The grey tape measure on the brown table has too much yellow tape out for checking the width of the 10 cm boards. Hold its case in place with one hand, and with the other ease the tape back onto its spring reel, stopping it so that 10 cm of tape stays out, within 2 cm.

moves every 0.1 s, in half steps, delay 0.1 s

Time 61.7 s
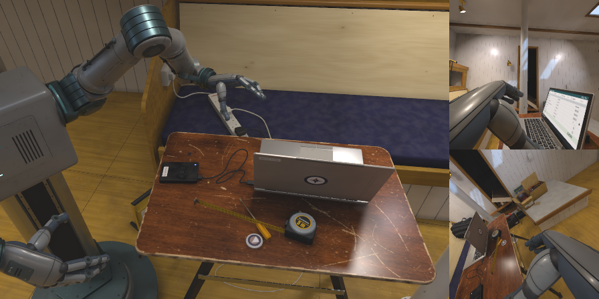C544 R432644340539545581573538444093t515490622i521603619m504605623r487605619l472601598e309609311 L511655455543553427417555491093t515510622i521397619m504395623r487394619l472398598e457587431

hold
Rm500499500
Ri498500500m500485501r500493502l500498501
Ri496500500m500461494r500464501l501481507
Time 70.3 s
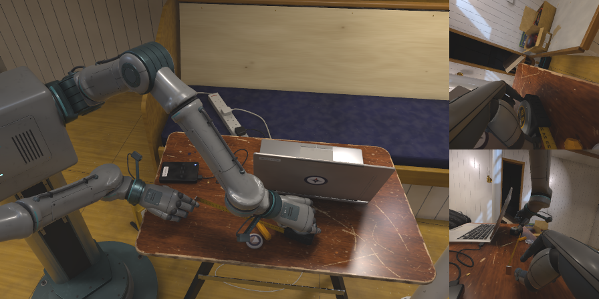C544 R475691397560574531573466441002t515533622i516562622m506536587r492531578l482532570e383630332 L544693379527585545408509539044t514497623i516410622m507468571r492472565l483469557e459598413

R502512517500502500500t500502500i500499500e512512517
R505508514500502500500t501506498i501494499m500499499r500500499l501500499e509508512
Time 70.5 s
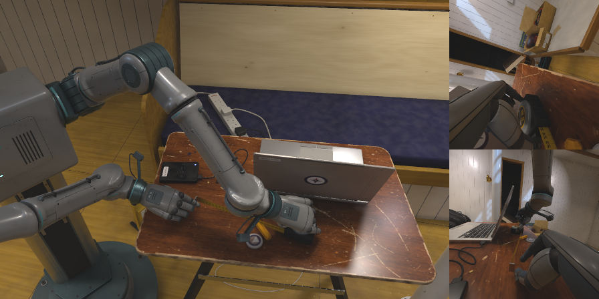C544 R476693399560574531573466441002t515533622i516562622m506536587r492531578l482532570e384632334 L544693379527585545408509539044t514497623i516410622m507467570r492471564l483469557e458598413

R504508508t500503500i501497499m500500501r499500500l501500500 Lt507455490m500500499
R502504507t500507498i501493498m500500499r500500499l501500499
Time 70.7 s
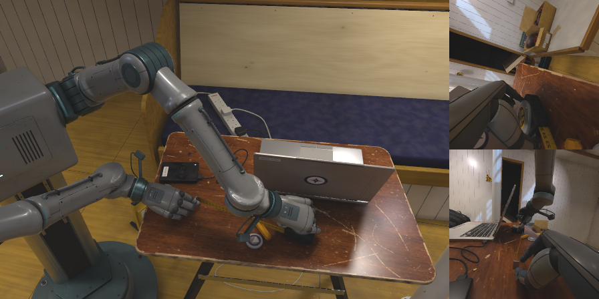C544 R476694401560574530572466440000t516536621i516559622m506536586r492531578l482532570e386633336 L544693379527585545408509539044t514497623i516410622m507467570r492471564l483469557e459598413

R502504507t499501501i500499500m500501500r499500500l500500501
Rt500503499i501494499m500500499r500500499l501500500
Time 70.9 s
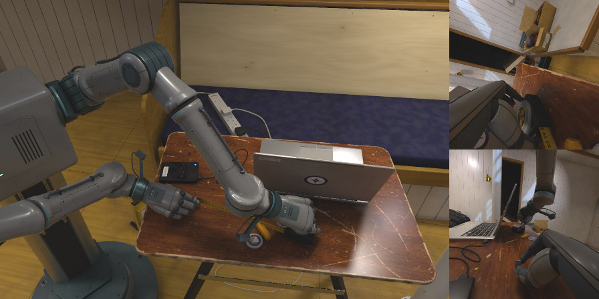C544 R476694401560574530572466440000t515538621i517557621m506536587r491531578l482532570e386634336 L544693379527585545408509539044t515497623i516410622m507467570r492471564l483469557e459598413

R503502502t502512494i503484494m500499497r500499496l501500498
R503502502t504526485i506471486m500498496l502499496
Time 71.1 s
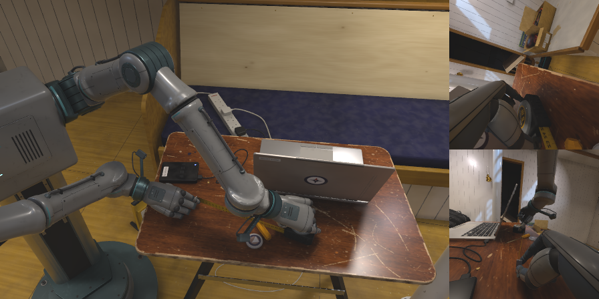C544 R476694402560574530572466440000t515539621i517555621m506536586r491531578l482532570e386634336 L544693379527585545408509539044t515497623i516410622m507467570r492471564l483469557e459598413

R502502504t504527485i505471485m500498496r500499496
Rt504529484i506470483m500498496r500499496l502500496
